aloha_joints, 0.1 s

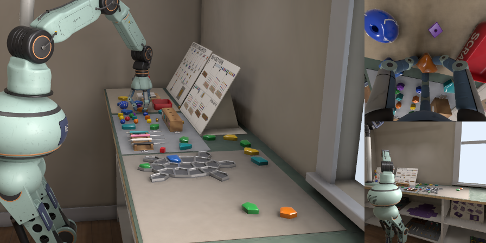R joints -48 58 76 -6 43 63, 390 450 816, -1 -1 -100, 98 -19 -1, 34, tips 0 -25 146, 22 13 146, -21 13 146. Torso joints 308. Base. Camera 277 -1790 1362, 13 96 -26, 99 -13 2
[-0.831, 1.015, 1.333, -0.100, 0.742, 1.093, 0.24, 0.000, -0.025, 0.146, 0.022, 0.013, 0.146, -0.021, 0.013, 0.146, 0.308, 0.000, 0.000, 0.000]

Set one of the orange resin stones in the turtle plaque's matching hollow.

[-0.832, 1.005, 1.337, -0.099, 0.748, 1.093, 0.14, 0.000, -0.018, 0.145, 0.014, 0.008, 0.143, -0.014, 0.008, 0.144, 0.308, 0.000, 0.000, 0.000]
